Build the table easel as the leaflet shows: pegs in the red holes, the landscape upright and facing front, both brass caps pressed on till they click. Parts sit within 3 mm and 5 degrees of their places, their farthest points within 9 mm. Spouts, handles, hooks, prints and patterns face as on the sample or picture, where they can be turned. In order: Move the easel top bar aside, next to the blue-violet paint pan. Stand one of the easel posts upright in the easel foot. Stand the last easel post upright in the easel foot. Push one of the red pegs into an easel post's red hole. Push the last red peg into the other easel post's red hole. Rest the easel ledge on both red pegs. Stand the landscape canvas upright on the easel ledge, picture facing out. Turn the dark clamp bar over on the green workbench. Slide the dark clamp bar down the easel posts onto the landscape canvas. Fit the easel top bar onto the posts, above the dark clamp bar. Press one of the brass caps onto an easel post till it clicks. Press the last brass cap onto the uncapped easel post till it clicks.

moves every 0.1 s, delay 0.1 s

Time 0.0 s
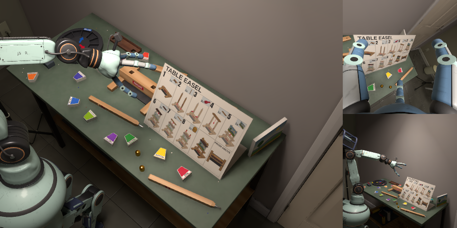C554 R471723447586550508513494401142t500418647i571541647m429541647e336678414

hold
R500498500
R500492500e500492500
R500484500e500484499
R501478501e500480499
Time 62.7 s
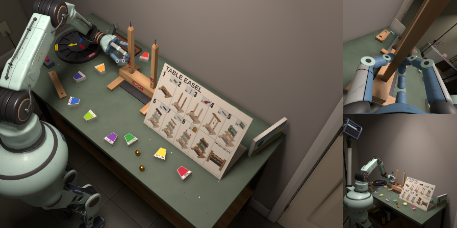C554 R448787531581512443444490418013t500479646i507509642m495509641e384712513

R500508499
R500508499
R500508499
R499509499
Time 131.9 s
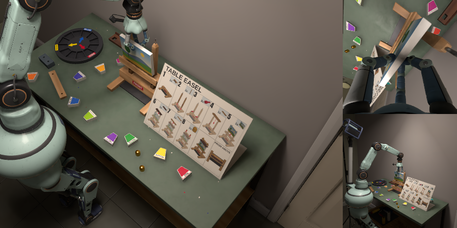C554 R460755515497600496566504575010t500481646i506508642m494508642e392661475

hold
hold
hold
R500500501
R501501503499500501500
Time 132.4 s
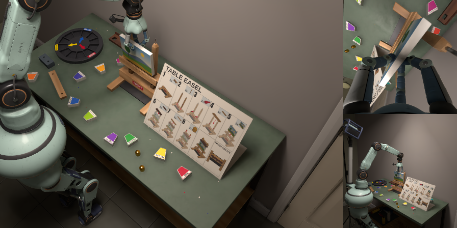C554 R460755514497600497566504575010t500481646i506508642m494508642e392660475

R502503504
R502504504499500501500
R502503504498500501500
R502503504498500502500
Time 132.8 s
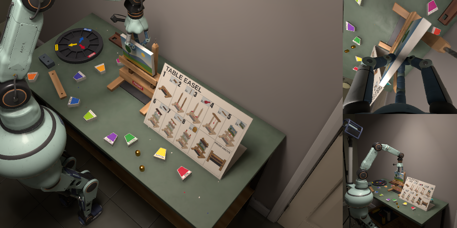C554 R461756516496600495566507575010t500481646i506508642m494508642e394662477

R502503503
R502503503499500501500
R502503503498499501500
R502504504498499502500
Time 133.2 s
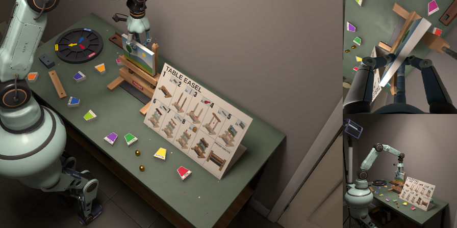C554 R462758517494600492566510575010t500481646i506508642m494508642e396664479

R502504503
R501504502498500501500
R501504501498500502500
R501505502498500502500
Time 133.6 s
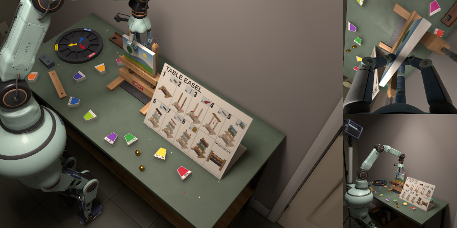C554 R462760518492599490565513575010t500481646i506508642m494508642e399666481

R502505502498500502500
R502504502498500502500
R501504501498500501500
R501505502498500501500
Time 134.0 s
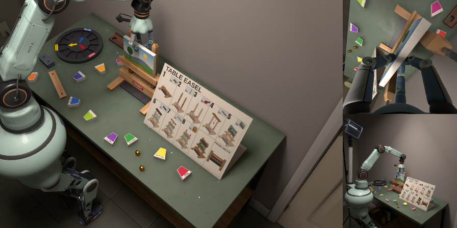C554 R463762519488598487564518574010t500481646i506508642m494508642e401669483

hold
R500500500500500500500
hold
hold
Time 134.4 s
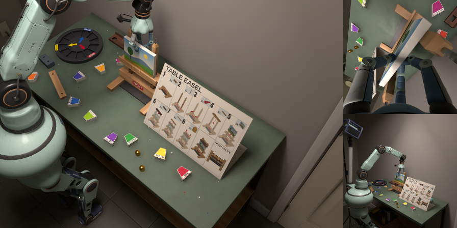C554 R463762519488598485564519574010t500481646i506508642m494507642e402670484

hold
R500500500
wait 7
Rt500509496i495494496m505494496
Rt500502499i499499499m501499499
Rt500498500i501501500m499501500
Rt500496500i503502500m497502500
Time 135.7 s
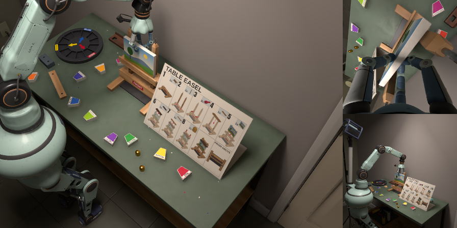C554 R463762519488598486564519574012t500480646i507508642m493508643e402670484

Rt500492500i510505501m490505501
Rt500487500i516507503m484507503
Rt500492500i515506503m484506503
Ri511503503
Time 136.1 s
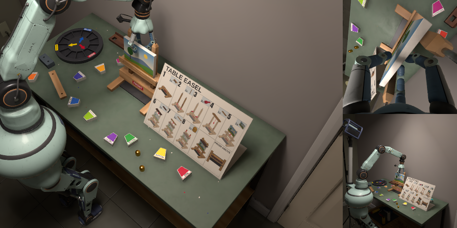C554 R463762519488598486564519574035t500469646i518513644m482513644e402670484

Ri507502502m494502502
Ri504501501m497501501
Rm498500501
hold
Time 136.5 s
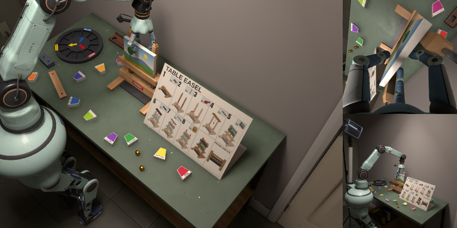C554 R463762519488598486564519574047t500467646i527516646m474516646e402670484

Rm499500500
Rt500501501
hold
R500496500501500499500t500490500i509505500m491505500
R501486501503500498500t500485500i513507500m487507500
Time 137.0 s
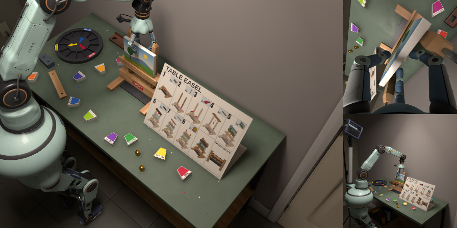C554 R463762519488598486564518574048t500468647i528516647m472516647e402670484

R502476502503499496500
R506470504502495495500
R509472508501490494500m497502500
R512482513499486494500
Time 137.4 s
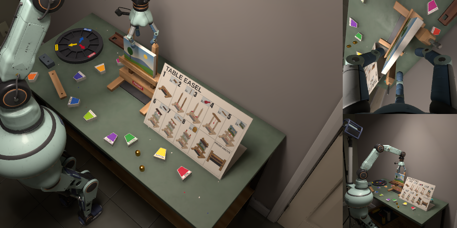C554 R465752521495599489561512578076t500453647i539523646m461523647e399667481

R513491517498484494500
R512497521497483494500
R510502525497483494500
R508507529498482494500
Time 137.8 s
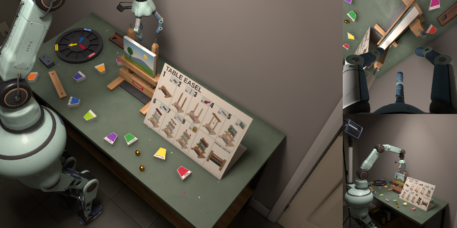C554 R471748529507599486541510591077t500453647i540523646m460523647e398668485

R505512530498482496500
R500518532497482497500
R495525531496483498500
R490532528495483500500
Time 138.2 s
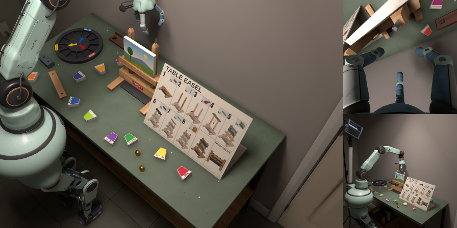C554 R472755542516598485516512598077t500453647i540523646m460523647e400673493

R485537524494484502500
R481540519493484503500
R478541516492484504500
R476541513491485505500
